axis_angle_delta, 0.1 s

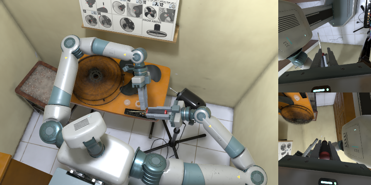R 339 -132 1075, -16 94 -32, -97 -8 25, 30. L 363 -94 1070, -66 -34 -68, 74 -11 -67, 24. Base. Camera -102 -276 2259, 40 18 -90, 35 -94 -3

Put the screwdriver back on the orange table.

right position: 0.0 0.0 0.0; gripper: 0.0
left position: -0.3 -0.1 -0.1; rotation: 0.17 -0.94 0.31 9.6
base: 0.0 0.0 0.0
